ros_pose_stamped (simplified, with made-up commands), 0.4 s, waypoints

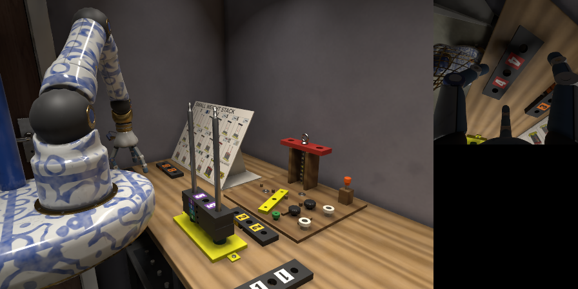R 283 446 50, 1 0 -100, 100 -2 1, 124, tips 0 -42 148, 73 42 146, -72 42 146. Base. Camera 21 -615 431, 52 81 -28, 84 -54 -3
pose: {position: {x: 0.2830, y: 0.4462, z: 0.0496}, orientation: {x: 0.716, y: 0.698, z: 0.002, w: 0.002}}
gripper: {position: 0.1237}
thumb: {thumb_x: 0.0000, thumb_y: -0.0418, thumb_z: 0.1485}
index: {index_x: 0.0726, index_y: 0.0422, index_z: 0.1457}
middle: {middle_x: -0.0725, middle_y: 0.0419, middle_z: 0.1458}
base: {forward: 0.0000, left: 0.0000, turn_left: 0.000}

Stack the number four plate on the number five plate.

pose: {position: {x: 0.2832, y: 0.4459, z: 0.0119}, orientation: {x: 0.717, y: 0.697, z: 0.004, w: 0.003}}
gripper: {position: 0.1190}
thumb: {thumb_x: 0.0000, thumb_y: -0.0337, thumb_z: 0.1452}
index: {index_x: 0.0730, index_y: 0.0423, index_z: 0.1455}
middle: {middle_x: -0.0728, middle_y: 0.0420, middle_z: 0.1457}
